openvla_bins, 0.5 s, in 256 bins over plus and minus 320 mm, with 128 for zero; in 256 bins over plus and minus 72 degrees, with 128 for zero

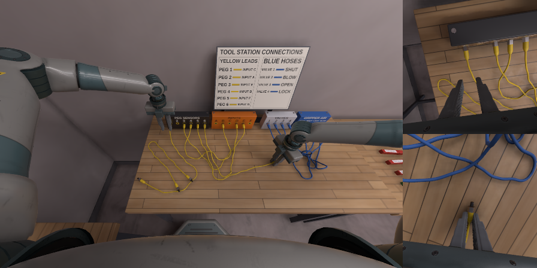R 388 151 746, 0 61 79, 26 76 -59, 12. L -189 -34 762, 0 61 79, 100 0 0, 30. Base. Head 0 52. Camera 700, 0 -61 -79

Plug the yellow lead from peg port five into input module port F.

122 94 103 128 109 103 1 128 128 128 128 128 128 60 128 128 128 128 128
